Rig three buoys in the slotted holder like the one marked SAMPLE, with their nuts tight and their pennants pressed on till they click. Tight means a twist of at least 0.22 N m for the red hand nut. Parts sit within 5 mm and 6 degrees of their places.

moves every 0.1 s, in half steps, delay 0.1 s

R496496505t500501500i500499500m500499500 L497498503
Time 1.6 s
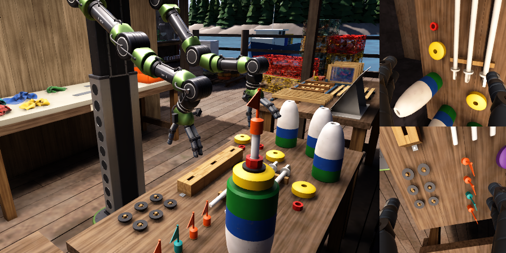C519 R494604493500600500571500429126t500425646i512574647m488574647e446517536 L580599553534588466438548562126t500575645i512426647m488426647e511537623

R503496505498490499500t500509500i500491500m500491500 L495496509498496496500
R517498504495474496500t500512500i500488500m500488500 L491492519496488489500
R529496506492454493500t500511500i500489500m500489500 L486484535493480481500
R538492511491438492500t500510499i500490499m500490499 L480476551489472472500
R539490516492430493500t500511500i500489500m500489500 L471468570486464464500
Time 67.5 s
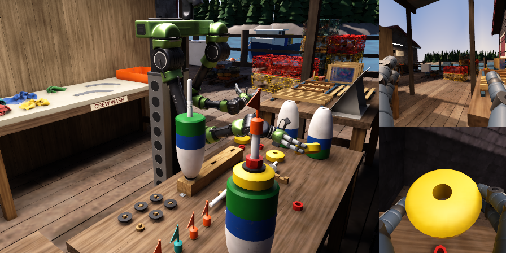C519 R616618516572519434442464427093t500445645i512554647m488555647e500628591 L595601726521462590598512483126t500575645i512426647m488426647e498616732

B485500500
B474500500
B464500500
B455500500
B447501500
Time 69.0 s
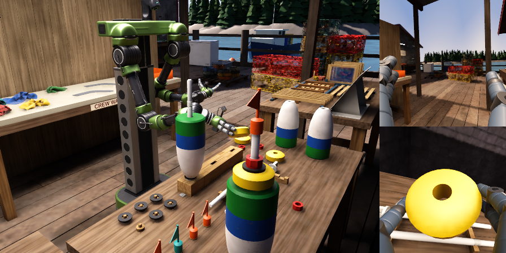C519 R551618567572519433442464427093t500445645i512554647m488555647e436628641 L531601777521462590598512483126t500575645i512426647m488426647e435616782

B471500500
B481500500
B491500500
hold
hold
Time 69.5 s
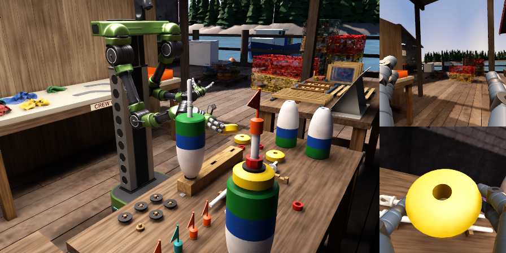C519 R544618572572519433442464427093t500445645i512554647m488555647e429628646 L524601782521462590598512483126t500575645i512426647m488426647e427616788

hold
hold
hold
hold
hold
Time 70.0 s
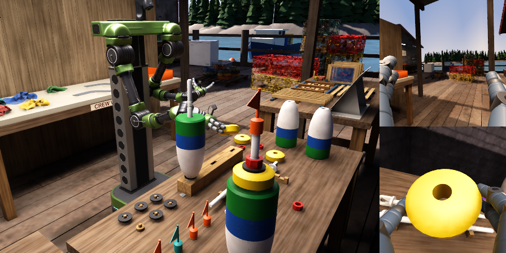C519 R544618572572519433442464427093t500445645i512554647m488555647e429628646 L524601782521462590598512483126t500575645i512426647m488426647e428616788

hold
R495466485504502498500
R488432468508504499500
R484396449514508499500
R480378438518510500500
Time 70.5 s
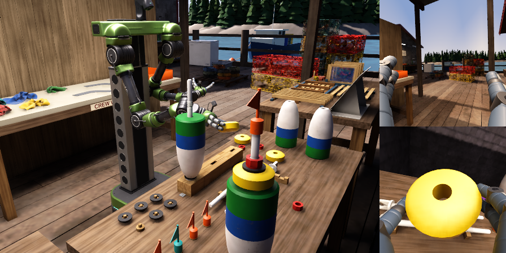C519 R543609567571522433440468427093t500445645i512554647m488555647e432625642 L524601782521462590598512483126t500575645i512426647m488426647e428616788

R478366431520510499500
R476360429520512499500
R476358429520512501500
R475356431520514501500
R474356432520514501500
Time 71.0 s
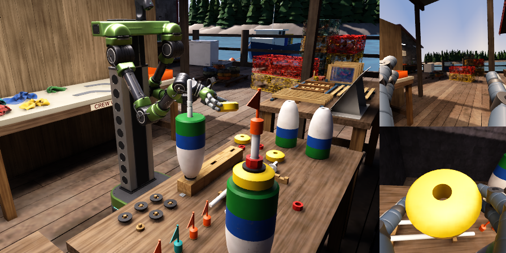C519 R538578551564533431434479428093t500445645i512554647m488555647e445612623 L524601782521462590598512483126t500575645i512426647m488426647e428615788

R471356435521514500500
R458358435520516499500
R443368437520518499500
R421392445520520496500
R405416454520522496500
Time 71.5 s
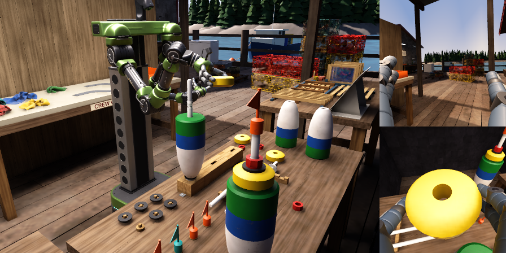C519 R528548536556544430425491435093t500445645i512554647m488555647e451591604 L524601782521462590598512483126t500575645i512426647m488426647e427615788

R407444467518520494500
R422462477512516495500
R452480488508508497500
hold
R494498500
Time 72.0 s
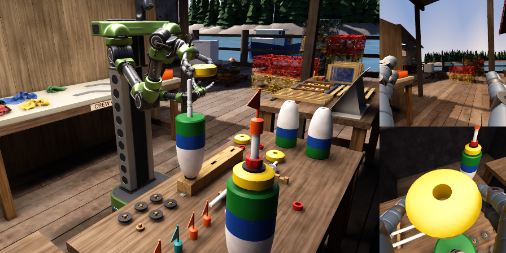C519 R512540530550550429418500443093t500445645i512554647m488555647e447586598 L524601782521462590598512483126t500575645i512426647m488426647e427615788

hold
hold
R478498523
R456502541502500501500
R440506557505500504500
R439510558506500505500
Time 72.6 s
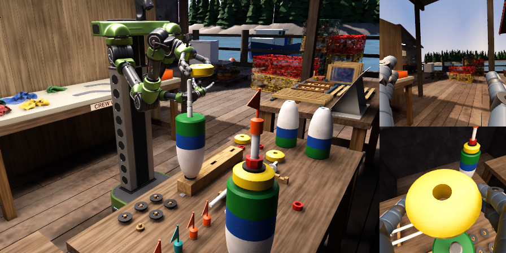C519 R508541535549550429418500443093t500445645i512554647m488555647e444590598 L524601782521462590598512483126t500575645i512426647m488426647e427615788

R451518548
R467524532503500503500
R483528517t500518500m500485500
R493528508
R497534503
